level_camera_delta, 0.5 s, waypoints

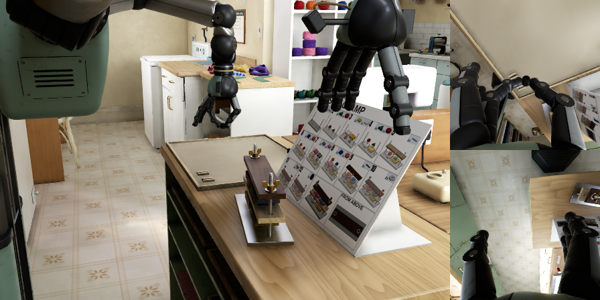R 191 118 589, 0 100 0, -30 0 95, 126, tips 0 -75 145, 23 74 147, 0 74 147, -23 74 147. L -8 304 1318, -2 100 1, 96 2 -27, 10, tips 0 16 145, 23 -80 144, 0 -11 147, -23 -79 145. Base. Camera 461, 0 28 96, 100 0 0

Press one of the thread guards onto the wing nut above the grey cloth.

R500500499t500500500i500500500m500500500r500500500 L543475312500484500490t500492497i500500500m500513494r500500500 B500500500
